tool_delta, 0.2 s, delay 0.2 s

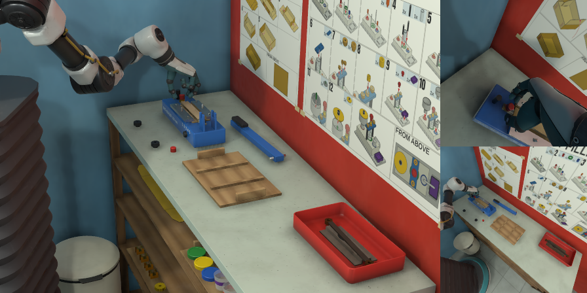R -120 779 2082, -2 100 3, 92 1 38, 33, tips 15 23 124, 24 71 125, 6 71 125, -10 40 63, -22 39 56. Base. Camera 859, 0 42 91, 100 0 0

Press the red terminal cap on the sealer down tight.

R500501497500500500501t500500500i500500500m500500500r500500502l501500504 B500500500
